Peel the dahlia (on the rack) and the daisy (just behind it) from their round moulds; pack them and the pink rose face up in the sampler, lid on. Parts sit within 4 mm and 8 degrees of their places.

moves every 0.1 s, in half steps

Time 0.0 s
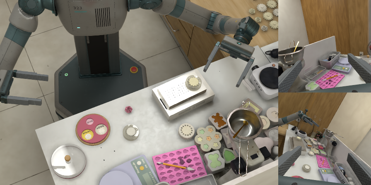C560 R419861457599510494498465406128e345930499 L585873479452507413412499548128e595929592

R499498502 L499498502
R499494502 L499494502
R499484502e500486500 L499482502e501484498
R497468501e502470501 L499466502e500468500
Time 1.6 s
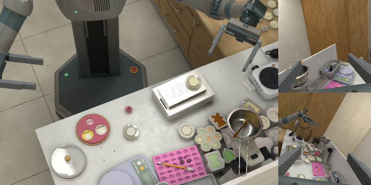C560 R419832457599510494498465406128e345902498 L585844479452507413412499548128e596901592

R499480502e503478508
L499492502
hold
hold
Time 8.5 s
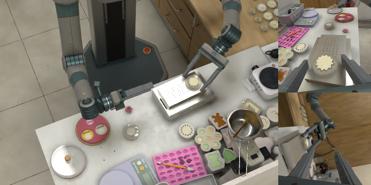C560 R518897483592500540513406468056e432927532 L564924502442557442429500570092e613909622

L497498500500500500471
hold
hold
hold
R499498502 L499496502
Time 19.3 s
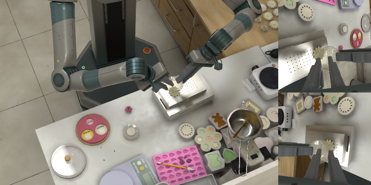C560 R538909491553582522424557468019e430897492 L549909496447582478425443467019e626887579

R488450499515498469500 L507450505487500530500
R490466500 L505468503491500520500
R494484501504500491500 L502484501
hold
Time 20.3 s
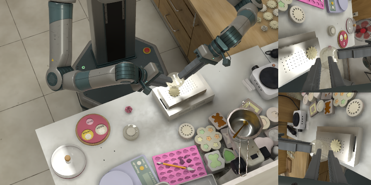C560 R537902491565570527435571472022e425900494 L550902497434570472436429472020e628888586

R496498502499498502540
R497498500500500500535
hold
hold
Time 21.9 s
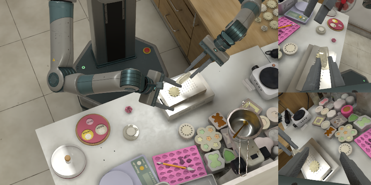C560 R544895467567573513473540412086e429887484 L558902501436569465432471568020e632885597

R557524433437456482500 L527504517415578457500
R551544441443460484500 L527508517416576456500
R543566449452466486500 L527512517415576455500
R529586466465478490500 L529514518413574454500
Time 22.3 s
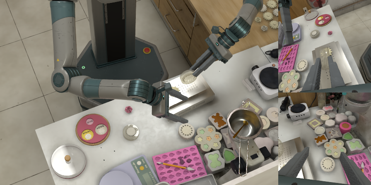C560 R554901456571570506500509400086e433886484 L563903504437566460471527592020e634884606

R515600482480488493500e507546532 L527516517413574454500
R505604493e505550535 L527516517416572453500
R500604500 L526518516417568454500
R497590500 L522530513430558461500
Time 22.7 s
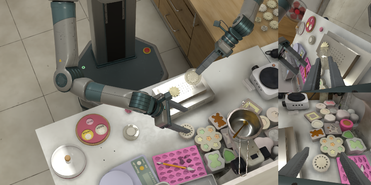C560 R556919454573568505506500400086e434894490 L568907506436562455521571568020e635883616

R497574500 L515546510443546470500
R497548500 L508556506461532480500
L500558503475520490500
L499550502485510494500
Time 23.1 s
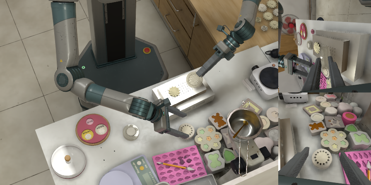C560 R556929453573568504506500400086e434898493 L571914507434559453543581541020e633887622

L496540502491506496500
L498528503
hold
hold
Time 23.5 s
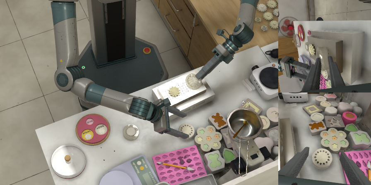C560 R556929453573568504505500400086e434898493 L571921508434557452546582534020e631889624

hold
L497500500500500500500
hold
hold
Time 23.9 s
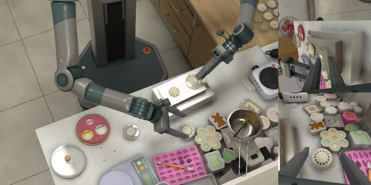C560 R556929453573568504505500400086e434898493 L571921508433557452546582534020e631890624

hold
R503512502 L497498500501500498515
R509530504
R516550509 L504498505
R520558509 L514492512
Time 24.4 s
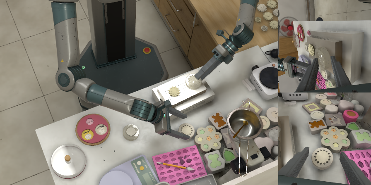C560 R557934454573568504505500400086e435899494 L571921508434557452546582534035e631889623

R517556507 L527478521e509482519
R513548506 L535460527
R508536503 L535436530499500502500
R503524502 L530416526500502507500
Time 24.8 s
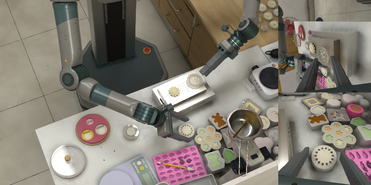C560 R560943455573568504506500400086e439902497 L576916512434557452546582534035e633884628

R500512500 L521410522499504522500
L510418514500506539500
R499500502 L491436496499508553500
L474452474499510560500
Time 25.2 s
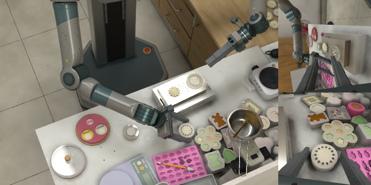C560 R561945455573568504505500400086e439902497 L579902514423544454531589533035e634882630

L453468442499510558500
L435478418499510550500
L425484401499508546500
L425486398500506539500
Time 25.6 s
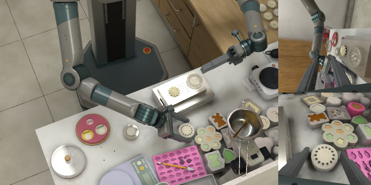C560 R561945455573568504505500400086e439902497 L570898502410516459503595532035e624899614

L433488411499504533500
L446490430500502524500
L467494460501502516500
L484494481500500507500
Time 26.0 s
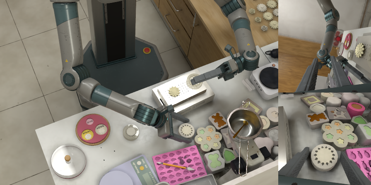C560 R561945455573568504505500400086e439902497 L561896488408501461487594532035e615907599

hold
L497498500
hold
hold
hold
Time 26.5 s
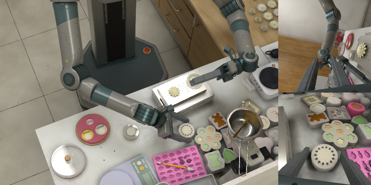C560 R561945455573568504505500400086e439902497 L560896488408500461486594532035e614908598

R497498500500498500477 L497498500500500500522
hold
hold
hold
R499494502
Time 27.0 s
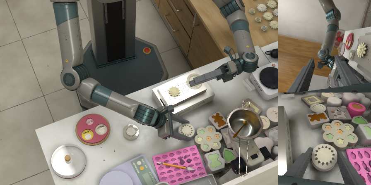C560 R561945455573568505506500400067e439902497 L560896487408499461486594532057e614908598

R499476502 L485498497
R499452502 L472498490
R493422503 L453498484
R485400504502498501500 L440496477
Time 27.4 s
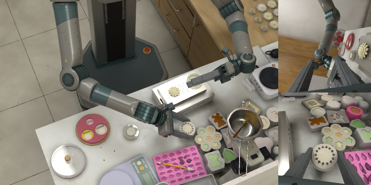C560 R561939455573568504506500400067e438900495 L557896486408500461486594532057e613908596

R464392514509492501500e477466469 L432496475
R442392523513486502500 L431498473
R417404532519480504500 L431498473
R400408538524476504500 L431498473
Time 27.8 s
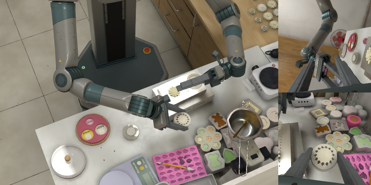C560 R552921458571569513512506401067e432894490 L545896481408499461486594532057e608911591

R391414541527472507500 L431498473
R387416543527472507500 L432498475
R385416542527472507500 L440498477
R391418541527472504500 L453498484
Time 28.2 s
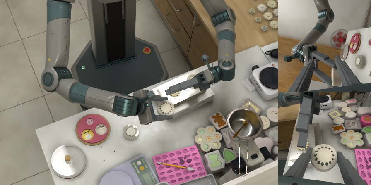C560 R534907464565568534526522406067e421887485 L534896476408499461486594532057e603913586

R423426544524476504500 L471498489
R461442546519480504500
R498464538 L497498500
R519482528
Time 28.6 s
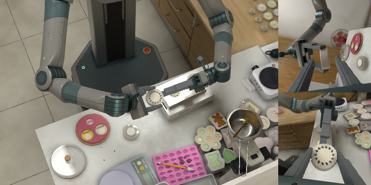C560 R524896471558565549536533413067e419882482 L530896475408500461486594532057e602914584

hold
R510496507
hold
R500498503
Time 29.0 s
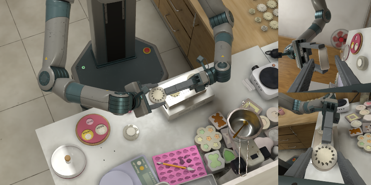C560 R527896473558565550537534414067e421882482 L530896475408500461486594532057e602914584

hold
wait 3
R500498503 L500498503
hold
hold
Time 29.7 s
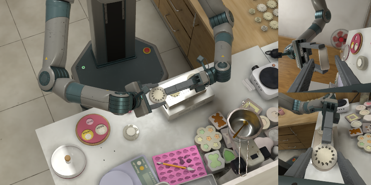C560 R527896473558564550537534413067e421882482 L530896475408500461486594532057e602914584

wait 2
L502498501
L503498500
hold
L502498501
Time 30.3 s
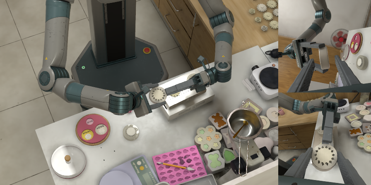C560 R527896473558564550537534413067e421882482 L531896475408500461486594532057e602914584

hold
hold
L499498502500500500460
L499498502500500500460
L499498502500500500460
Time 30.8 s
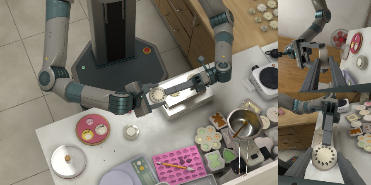C560 R527896473558564550537534413067e421882482 L531896475408500461486594532025e602914584

L498498503500500500485
hold
hold
L499498502
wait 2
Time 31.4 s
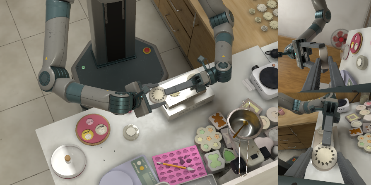C560 R527896473558564550537534414067e421882482 L531896475408499461486594532020e602914584

hold
R499498502500500500525
hold
hold
hold
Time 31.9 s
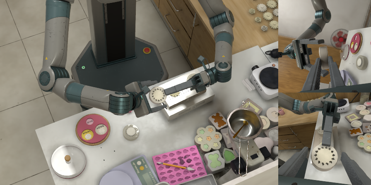C560 R527896473558564550537534414092e421882482 L531896475408500461486594532020e602914584

R498498503503502500500 L499496502506500502500
R496498502513506499500 L499496502525500510500
R493498503524512500500 L499498502548500519500e521484498
R489500502536518501500 L499498502573500532500
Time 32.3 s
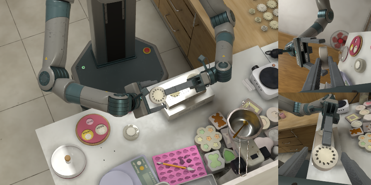C560 R527896473559561552534540415092e420883483 L531896475408500461482588544020e604912584

R488500504545524502500e489534522 L499498502592500540500
R487500501549526500500 L499498502601500544500
R487498501550526501500 L499496502604500544500
R487498498550526501500 L499498502604500544500
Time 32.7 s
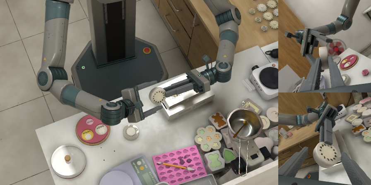C560 R525896473567546558522563425092e418889487 L531896475408500461465544583020e609908584

R487498498550528501500 L499496502605500545500
R487498498550528501500 L500498503605500545500
R487498498552528500500 L499498504605500545500
R488498496552526500500 L500498503605500545500
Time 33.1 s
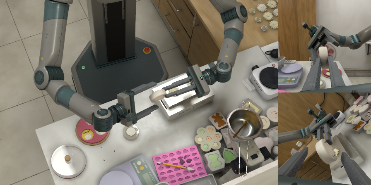C560 R523896472576529558510583445092e413896492 L531896475408500461462477589020e615902583

R488500496550526501500 L499498502605500545500e534458487
R487498494550526501500 L499498502605500545500
R487498494550528501500 L499498502604500544500
R487498494552528500500 L499498502605500542500
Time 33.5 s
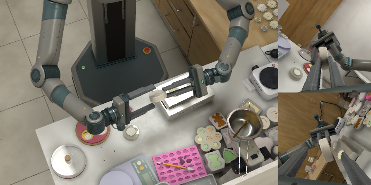C560 R521896471585513551502596472092e407902499 L531896475408500461477420555020e621895582

R487500494549526500500 L499498502599500540500
R489500495542522500500 L500498503585500535500
R491500496530516499500 L500498503564500528500
L499498502536500515500
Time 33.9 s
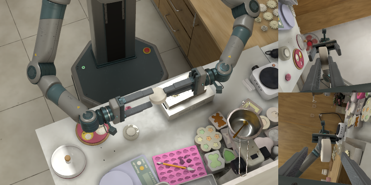C560 R519896470591501541500600497092e402907506 L531896475408500461497400506020e625889580

R497498500 L500496500515500506500
L499498502
R499498502500500500500
hold
hold
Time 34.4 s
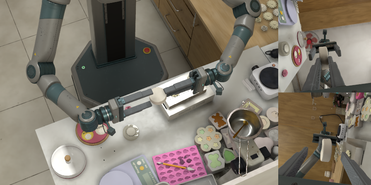C560 R519896469592500540500600500092e401907507 L531896475408500461500400499020e625888580

R499498502500500500460
R499498502500500500460
R499498502500500500460
R499498502500500500460
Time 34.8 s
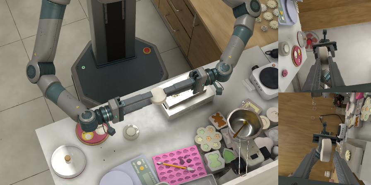C560 R519896469592500540500600500049e401907507 L531896475408500461500400500020e625888580

R499498502500500500461
hold
R499498502499500502500 L499500502501500498500
R499510494492500514500 L498510496506500485500
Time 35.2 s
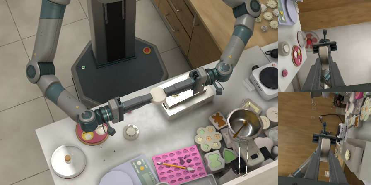C560 R518896469592500540500600500020e401907507 L531896475408500461500400499019e625888580

R500522486487500530500 L499522487512500469500
R501532478483500542500 L499532480517500458500
R500538476481500545500e494444449 L502540477521500453500
R500542476479500547500e502448452 L502542477521500453500
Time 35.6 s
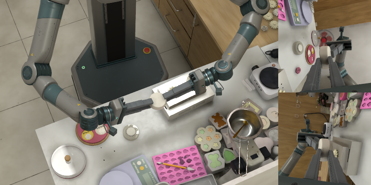C560 R518902465589526539477597490020e399899500 L531902471411525462477403489019e630876573

R502544477481500545500e508450454 L502544477518500454500
R502546477482502543500 L500548476517500455500
R502550477483502542500 L500550476518500457500
R500556476483500542500 L500556473518500457500
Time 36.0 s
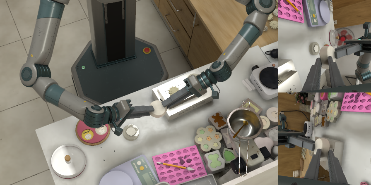C560 R519911461579551534453586480020e400891492 L532911467421550466454414480019e631860561

R501564474481500541500 L500564473517500458500
R502572472481500541500 L499574470517500458500
R505580472481500541500 L497580469517500458500
R507580473482500539500 L497580469516500460500
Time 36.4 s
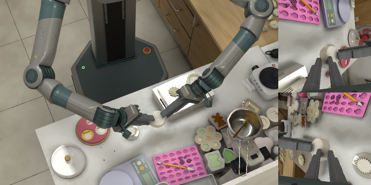C560 R519922456567569529437573473019e405886487 L532922462433568472437427473019e624849547

R507576476485500536500 L495576469515500462500
R510564482487500530500 L493562475512500469500e431476425
R511548488490500525500 L489546480508500474500
R516530499496500519500 L485528487502500480500
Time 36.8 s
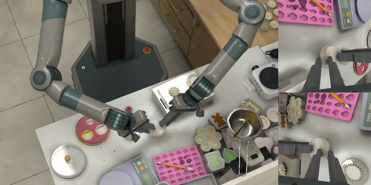C560 R519934452553582523425558468019e413883484 L532934457447582478425443467019e614844536

R520514507505500518500 L479514492494500481500
R525506513515500518500 L472506495485500482500
R531500515523500516500 L467500494477500484500
R533500516524498512500 L463498494475502487500
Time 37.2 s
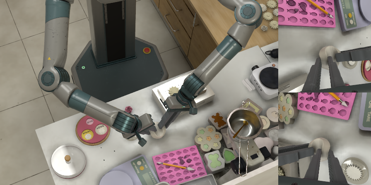C560 R521937451541586529417549472019e422880481 L531937456460587471418452470019e610837530

R533498519520498507500 L463494494479502492500
R529496521504498498500 L465494495494502501500e473490479
R529494521486500488500 L469492493512502511500e479514485
R525496520468500480500 L470492491531502522500e485558494
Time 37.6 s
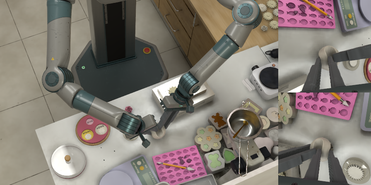C560 R522937451538587530416546472019e426879480 L531937456463588469416454470019e607833528

R522496521455498473500 L470492491545502529500e477592494
R523496523455498471500 L469492495546502532500e470598491
R524496522462496474500 L468490497538502529500
R523492519485496482500 L468488500515502518500
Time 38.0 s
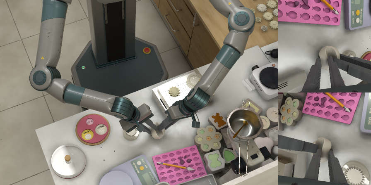C560 R521937452548587505421546459019e412883484 L531937455452587494422454457019e604845527

R521490515510496492500 L473488500490502508500
R521486512527498500500 L476484503473500500500
R519482511533498501500 L482480505467500499500
R515476510527498497500 L484474506472500505500
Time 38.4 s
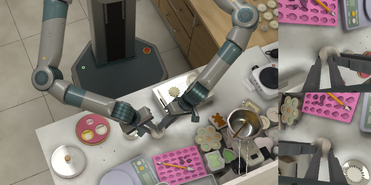C560 R521935452546587516420549465019e415882483 L531935455455587483421452463019e607842529

R509470509518498488500 L487466505482502512500
R504462508512498479500 L488462506488502521500
R499456504511498474500 L495454507489502526500
R495448504515498469500 L501448508487502532500
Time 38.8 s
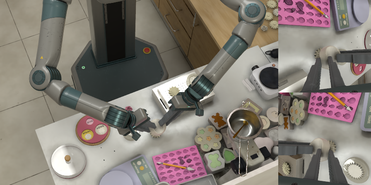C560 R520930451552582522424557468019e413881483 L531930456448582478425443467019e614841535

R492444501514500466500 L506444509486500534500
R494458501511500474500 L507458507489500526500
R494476501 L504476505
hold
